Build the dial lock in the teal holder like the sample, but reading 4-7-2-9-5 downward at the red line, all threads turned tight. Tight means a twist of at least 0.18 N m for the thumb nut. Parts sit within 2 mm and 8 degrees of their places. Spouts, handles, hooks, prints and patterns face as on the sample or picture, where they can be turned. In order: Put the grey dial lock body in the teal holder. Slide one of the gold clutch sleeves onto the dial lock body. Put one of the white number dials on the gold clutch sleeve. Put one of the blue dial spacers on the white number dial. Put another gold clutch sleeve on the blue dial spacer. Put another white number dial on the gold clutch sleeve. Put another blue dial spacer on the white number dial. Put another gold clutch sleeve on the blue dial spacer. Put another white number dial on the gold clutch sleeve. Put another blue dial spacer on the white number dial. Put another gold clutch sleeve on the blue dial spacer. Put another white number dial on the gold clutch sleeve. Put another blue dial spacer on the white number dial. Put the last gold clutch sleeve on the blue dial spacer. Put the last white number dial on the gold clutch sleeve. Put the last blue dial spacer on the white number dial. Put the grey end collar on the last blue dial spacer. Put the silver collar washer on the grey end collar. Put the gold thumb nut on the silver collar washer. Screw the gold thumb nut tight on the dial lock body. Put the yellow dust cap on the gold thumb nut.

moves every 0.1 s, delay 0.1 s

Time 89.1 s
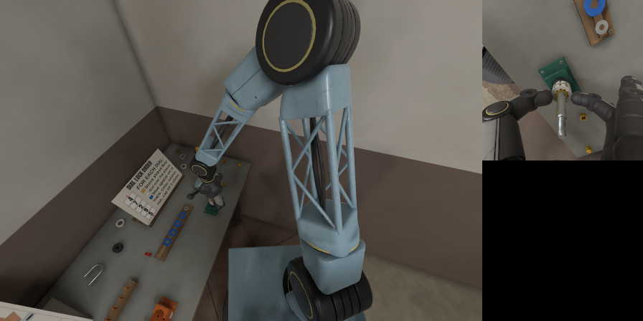C550 R467689353498600501436498577030t500472658i530608670m500524660r470595676e523521327

R501456500t500496500r500523486
R498447497500498500500i500508494e528478468
R484455483500488500500i500505496r500510492
R467472468499476499500i500505496r500508493
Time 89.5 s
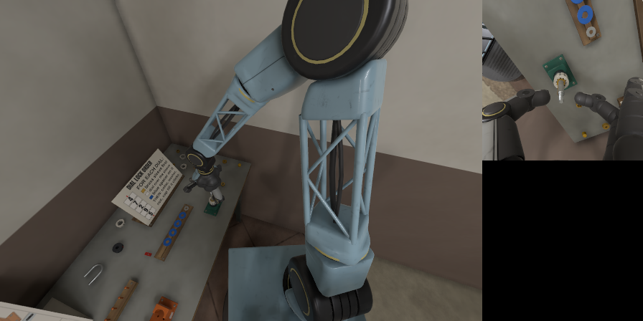C550 R467673353498600502435498576040t500467658i530616664m500530660r470616664e532514317

R455488457499467498500
R452498453499462498500i500505496
R452504452499462499500i500505495r500502498
R452509453499467500500e469517520
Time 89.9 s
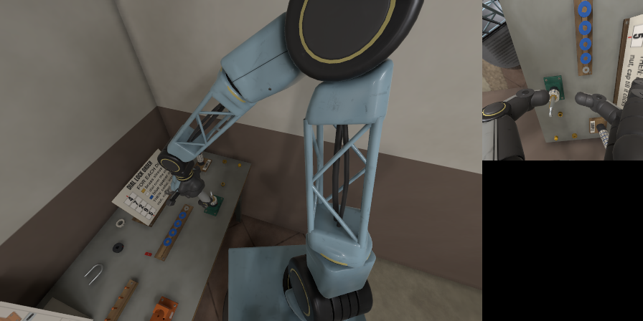C550 R451666337500600501409500542041t500467658i530621661m500531660r470623658e528514315

R455515457500479500500i500504496e465520521
R460521461500491500500
R465531466
R470541470
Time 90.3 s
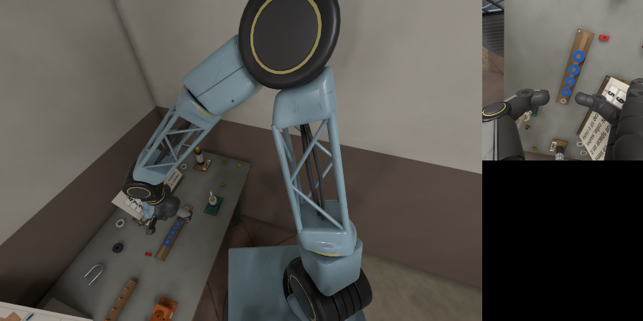C550 R432672320501600501401501511041t500467658i530620661m500531660r470624657e513521322

R479545478500500501500
R488543487i500505496
R495534495
R499523499
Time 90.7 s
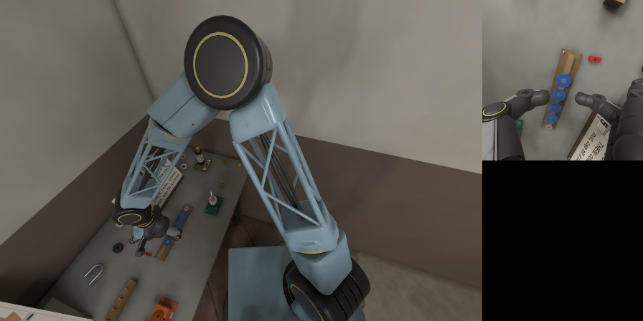C550 R422689310501600500400501510041t500467658i530621660m500531660r470624657e494532325

R500512500i500501499
R501505500
hold
hold
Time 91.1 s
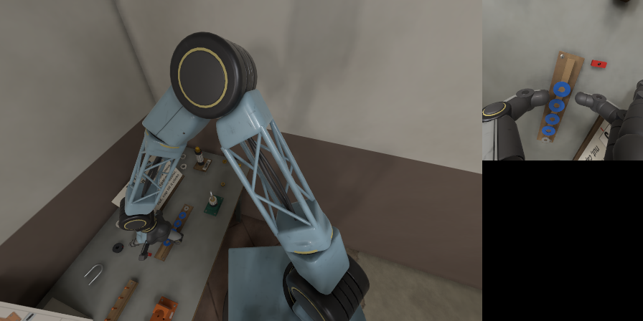C550 R421696310500600500401500510041t500467658i530625657m500531660r470624657e489535326

hold
hold
R500505500t500503500m500498500
R500510500t500502500m500499500e494507505
R500512500t500503499i500497502m500496498r500497503
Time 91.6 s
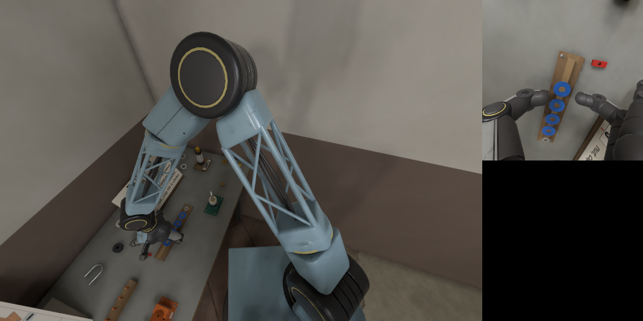C550 R421697310500600500401500510040t500468658i530625657m500530660r470624657e488536326

R500509500t500503500i500499500m500498500r500501500
Rt500501500i500499500m500498500r500500501
Rt500502499i500497503m500496499r500496503
Rt500499500i500502499m500500501r500499500
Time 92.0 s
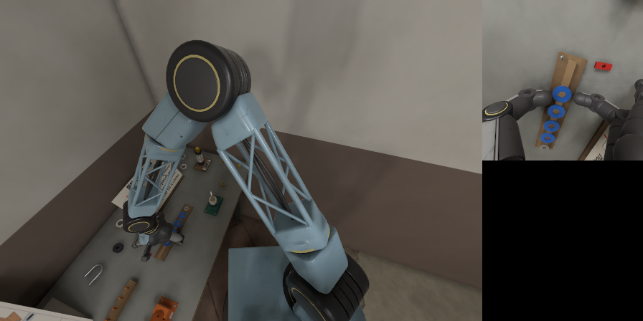C550 R421700310500600500401500510035t500470658i530623658m500528660r470625657e487538327

Rt500501499i500501500m500498499
R500500500t500500501i500502498m500500501r500506495
Rt500504500m500496500
Rt500505501m500496501
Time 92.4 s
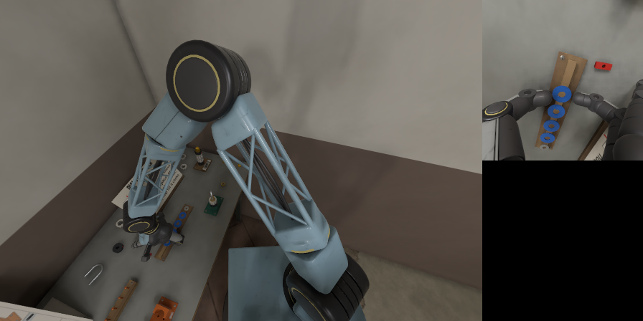C550 R421700310500600500401500510033t500470657i530625657m500526659r470619662e487538327

Rt500505500m500496500
Rt500501500m500500501
Rt500500499i500504497m500497499r500499500
Rt500502498i500500499m500494497r500496503
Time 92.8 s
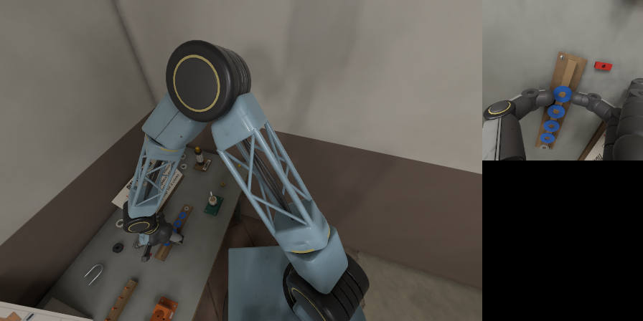C550 R421700310500600500401500510026t500474658i530620661m500523660r470624657e487538327

Rt500504498i500496504m500491496r500492506
R500498500i500492506m500493497r500492506
R501487500500501500500t500505498i500492506m500493497r500492506
R502473501500502500500i500492506r500492506
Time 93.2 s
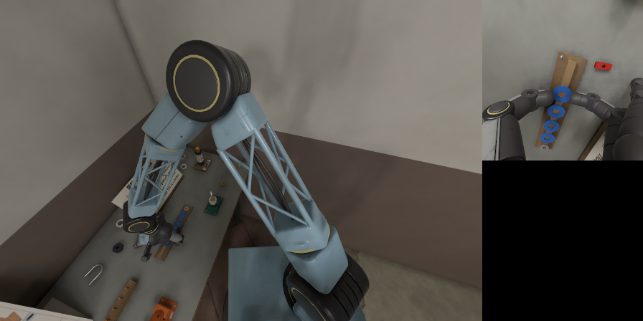C550 R421700310500600500401500510025t500474658i530617663m500522659r470618662e487537327

R506457505500505500500i500492505r500492505
R511446511500508500500i500492505r500492505
R520444520499511500500i500492505r500492505
R529449528499512500500i500492505m500493498r500492505
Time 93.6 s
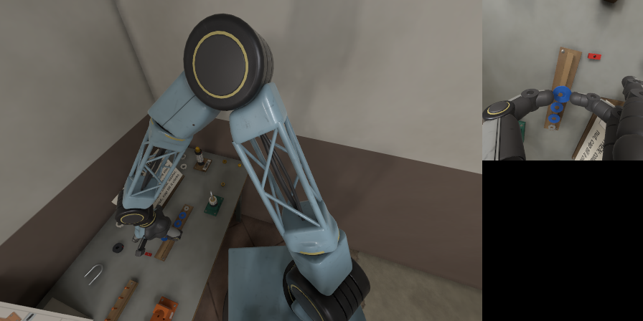C550 R424684312500600501401500517025t500474658i530608670m500522659r470608669e499528323

R537460536499513500500i500492504r500492505e553475488
R541470540500513499500i500495502r500491504e548480489
R546480544500514499500
R547486547500514499500t500504498i500496501m500494498r500495502
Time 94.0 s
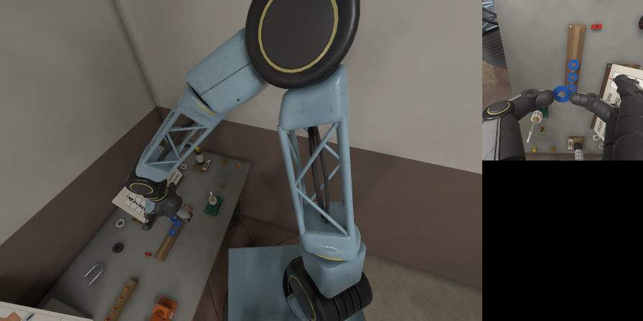C550 R438667325499600501406499534025t500474658i530598675m500522660r470599674e520517317

R549492547499513499500m500495498
R548497547500512499500
R541502541500510500500t500503498i500502499m500496498r500503499
R533505532500507500500i500505498r500505498
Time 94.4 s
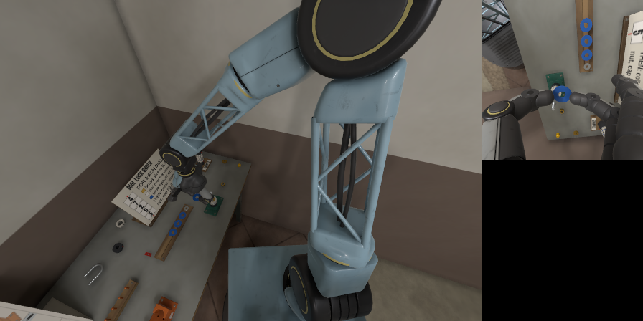C550 R458663344500600500414500551025t500474658i530594676m500522660r470594676e534512313

R521508520500504499500
R512510511501502499500
R504507504501501499500
R501503501
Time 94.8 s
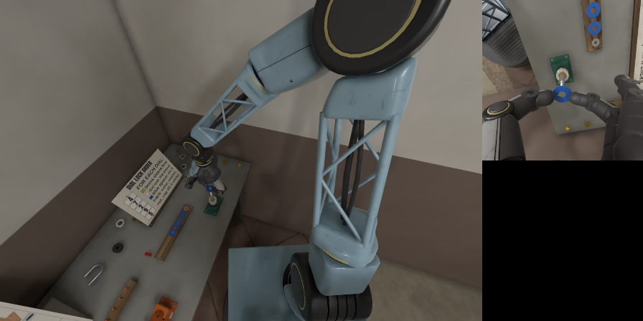C550 R468666353500600500418500557025t500474658i530599674m500522660r470599674e538513316

R500500500
hold
Ri500502499r500502499
R499505499500500499500
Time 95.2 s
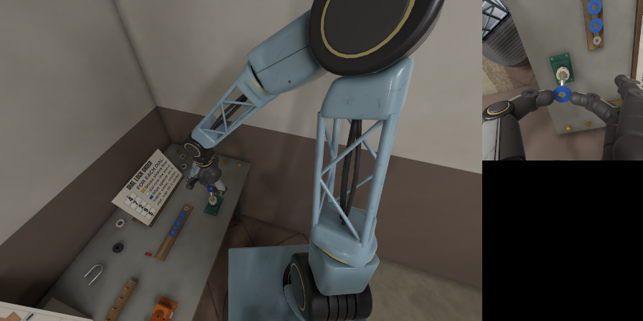C550 R468667353500600500418500558025t500474658i530599674m500522660r470599674e538513316

R497511498500501498500
R497515498
R499516499500500499500
R501516500
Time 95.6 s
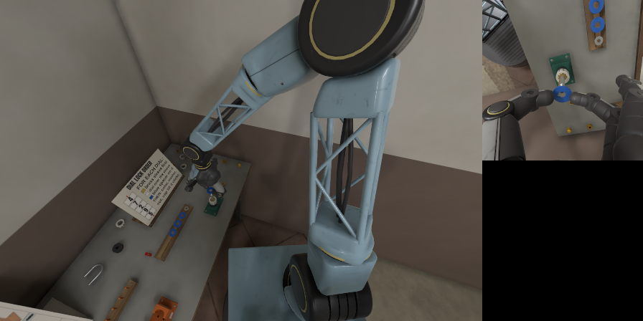C550 R467670353502600500419502558025t500474658i530601673m500522660r470601674e535515319

R500516500
R500516499
R500517500
R500521500e492511516
